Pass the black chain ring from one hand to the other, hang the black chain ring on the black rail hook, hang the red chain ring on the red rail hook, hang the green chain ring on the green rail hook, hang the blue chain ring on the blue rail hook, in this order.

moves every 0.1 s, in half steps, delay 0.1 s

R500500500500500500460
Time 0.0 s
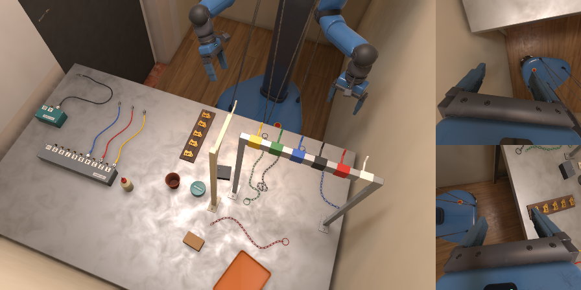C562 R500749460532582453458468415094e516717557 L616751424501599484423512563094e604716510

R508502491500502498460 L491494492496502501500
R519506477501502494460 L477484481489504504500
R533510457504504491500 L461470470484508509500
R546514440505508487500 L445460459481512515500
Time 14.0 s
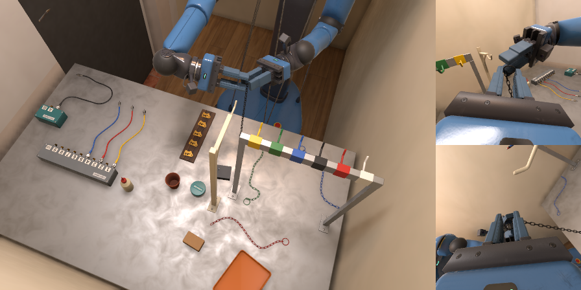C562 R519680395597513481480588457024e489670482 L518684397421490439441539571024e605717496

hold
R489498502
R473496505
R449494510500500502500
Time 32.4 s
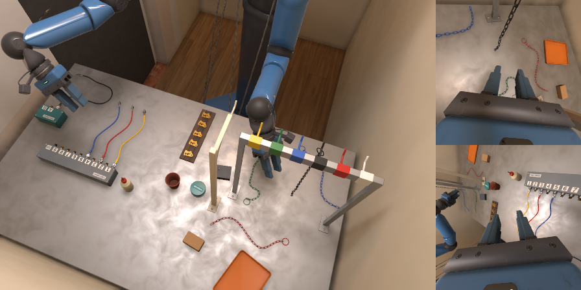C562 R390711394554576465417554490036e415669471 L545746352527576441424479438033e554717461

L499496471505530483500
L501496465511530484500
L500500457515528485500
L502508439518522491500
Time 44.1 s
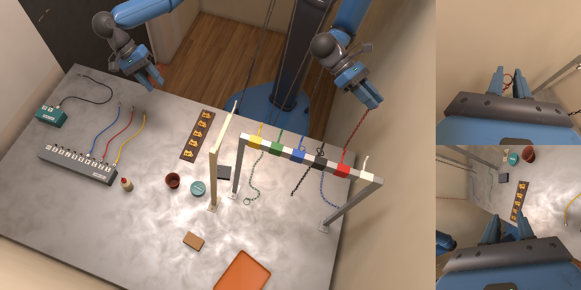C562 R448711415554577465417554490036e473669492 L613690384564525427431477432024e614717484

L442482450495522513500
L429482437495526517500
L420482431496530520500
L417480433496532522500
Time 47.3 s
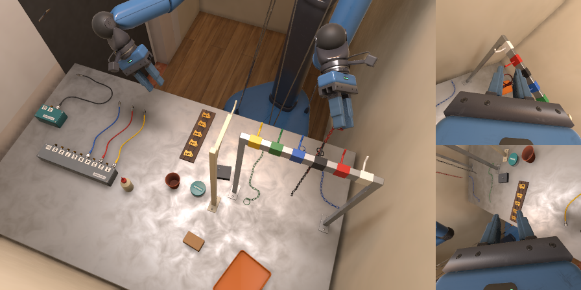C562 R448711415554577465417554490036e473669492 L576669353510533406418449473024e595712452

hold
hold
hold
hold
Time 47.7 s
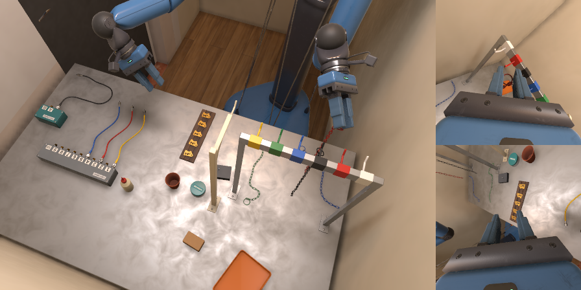C562 R448711415554577465417554490036e473669492 L576669353510533406418449473024e595712452

L502500498
L509500483
L515502464
L519504453498498500500
L518506449
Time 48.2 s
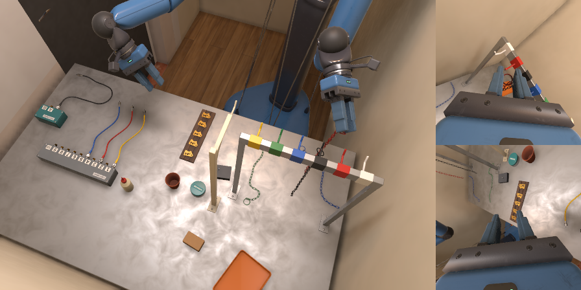C562 R448711415554576465417554490036e473669492 L578669349510533406419449473024e596711450

L510514459
L499522473
L495524483
L494520487
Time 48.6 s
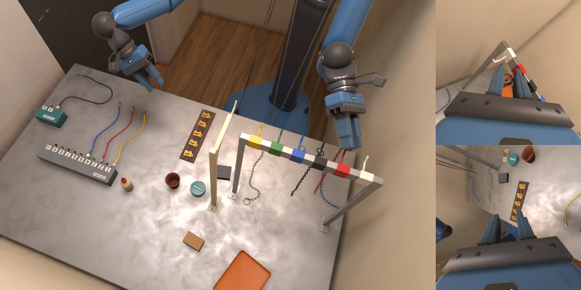C562 R448711415554577465417554490036e473669492 L580672339511532406419449473024e596710447

L495514485
L495508485500500502512
L496504489
hold
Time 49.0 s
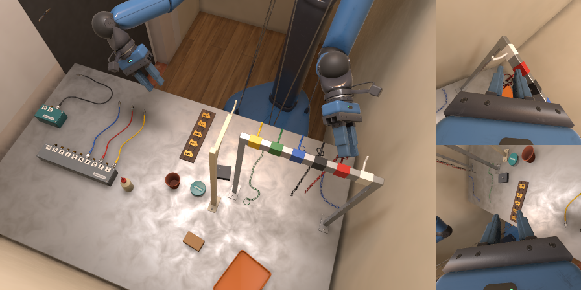C562 R448711415554576465417554490036e473669492 L579676336511532406419448473024e597710446

hold
hold
hold
hold
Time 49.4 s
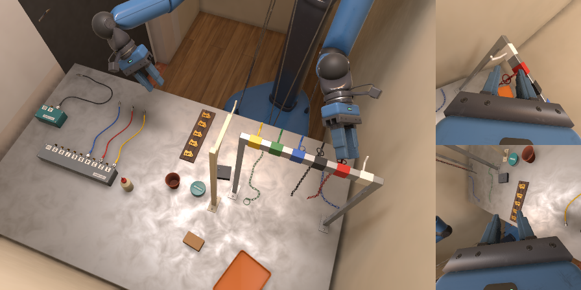C562 R448711415554577465417554490036e473669492 L579676335511532406419448473036e596710446

hold
hold
hold
hold
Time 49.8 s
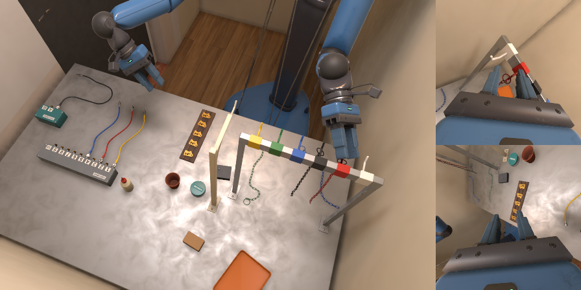C562 R448711415554577465417554490036e473669492 L579676335511532406419448473036e596710446

hold
hold
hold
hold
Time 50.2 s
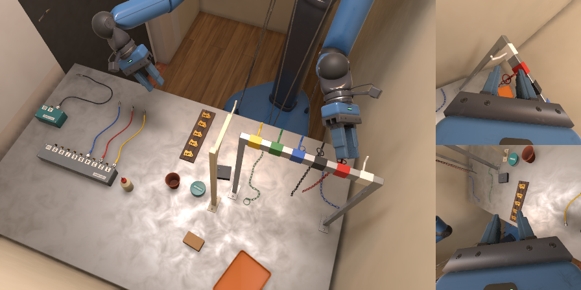C562 R448711415554577465417554490036e473669492 L579676335511532406419448473036e596710446

hold
hold
hold
hold
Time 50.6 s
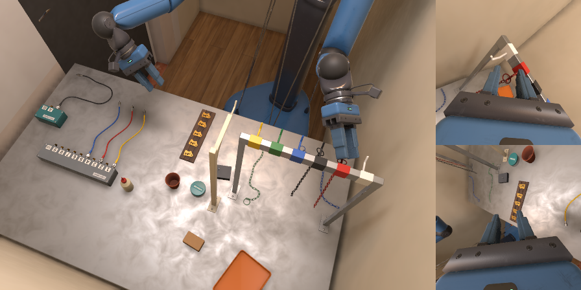C562 R448711415554577465417554490036e473669492 L579676335511532406419448473036e596710446

hold
hold
hold
hold
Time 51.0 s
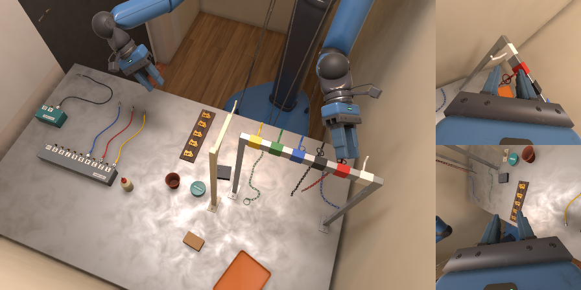C562 R448711415554577465417554490036e473669492 L579676335511532406419448473036e596710446

hold
hold
hold
hold
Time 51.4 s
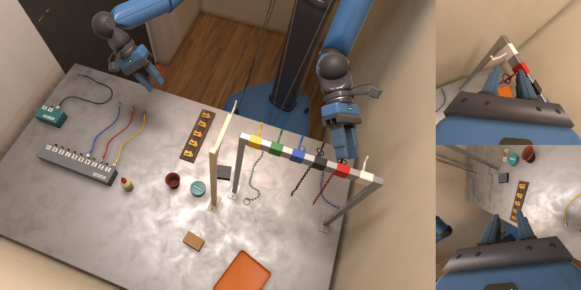C562 R448711415554577465417554490036e473669492 L579676335511532406419448473036e596710446

hold
hold
hold
hold
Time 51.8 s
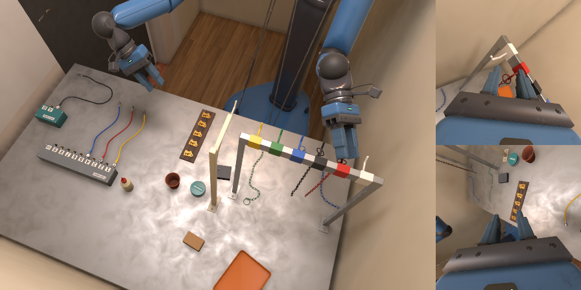C562 R448711415554577465417554490036e473669492 L579676335511532406419448473036e596710446

hold
hold
hold
hold
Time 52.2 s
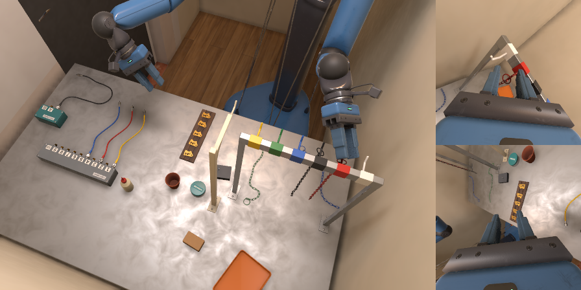C562 R448711415554577465417554490036e473669492 L579676335511532406419448473036e596710446

hold
hold
hold
hold
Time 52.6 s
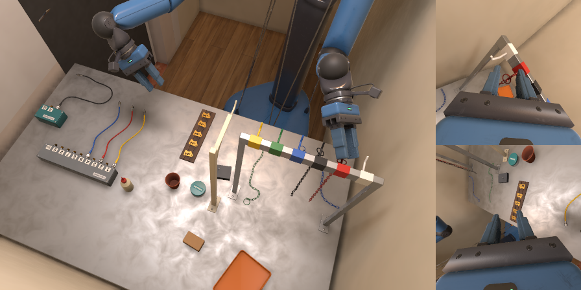C562 R448711415554577465417554490036e473669492 L579676335511532406419448473036e596710446

hold
hold
hold
hold
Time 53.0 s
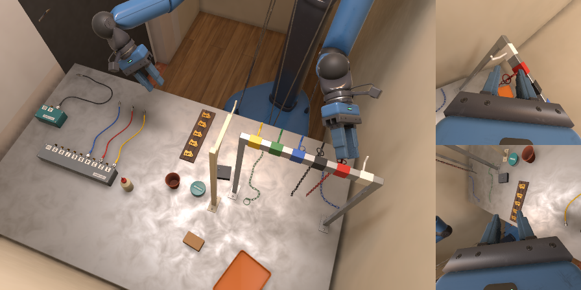C562 R448711415554577465417554490036e473669492 L579676335511532406419448473036e596710446

hold
hold
hold
hold
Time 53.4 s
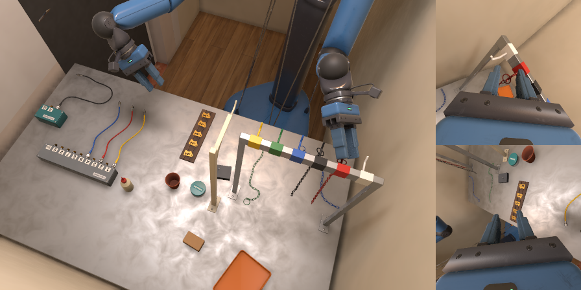C562 R448711415554577465417554490036e473669492 L579676335511532406419448473036e596710446

hold
hold
hold
hold
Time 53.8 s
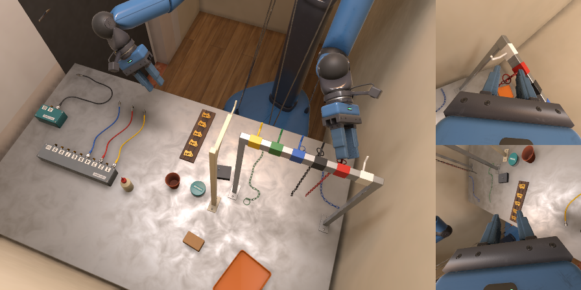C562 R448711415554577465417554490036e473669492 L579676335511532406419448473036e596710446

hold
hold
hold
hold
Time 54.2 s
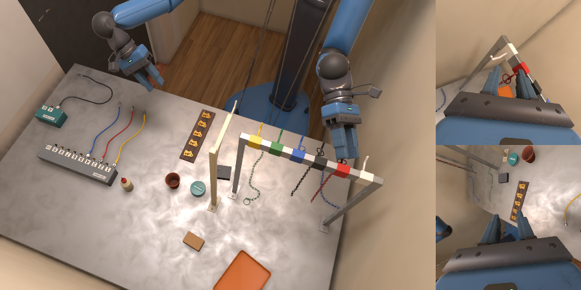C562 R448711415554577465417554490036e473669492 L579676335511532406419448473036e596710446

hold
hold
hold
hold
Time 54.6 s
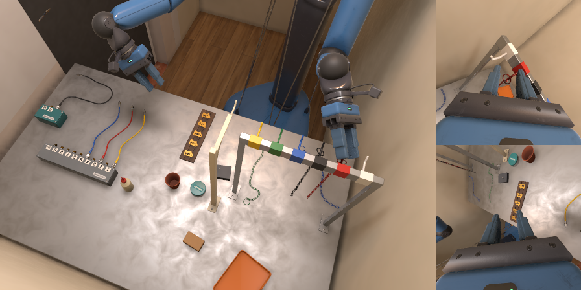C562 R448711415554577465417554490036e473669492 L579676335511532406419448473036e596710446

hold
hold
hold
hold
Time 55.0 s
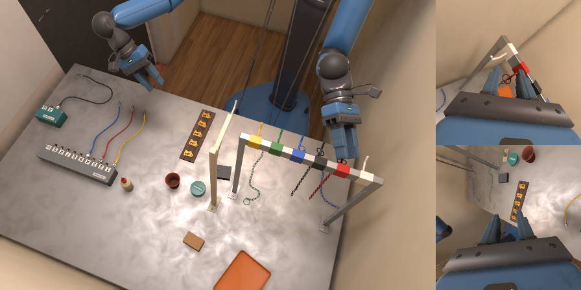C562 R448711415554577465417554490036e473669492 L579676335511532406419448473036e596710446

hold
hold
hold
hold
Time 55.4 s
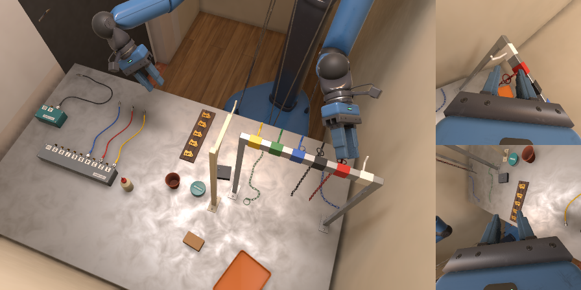C562 R448711415554577465417554490036e473669492 L579676335511532406419448473036e596710446

hold
L498492520
L494486542500500498500
L489484565501504496500
